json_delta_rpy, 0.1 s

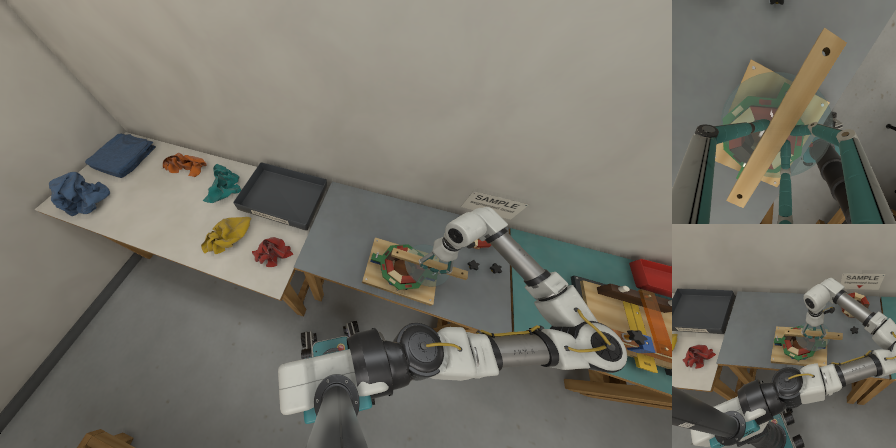R 284 -437 178, -1 0 -100, -85 53 0, 26, tips 0 -29 199, 11 9 197, -11 9 197. Base. Camera 49 -26 1044, 49 -9 -87, -19 -98 -1

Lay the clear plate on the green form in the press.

{"arm": {"position": {"x": 9.7, "y": 11.8, "z": -2.2}, "rotation": {"roll": 0.4, "pitch": 0.0, "yaw": 0.3}, "grip": 0.06}}
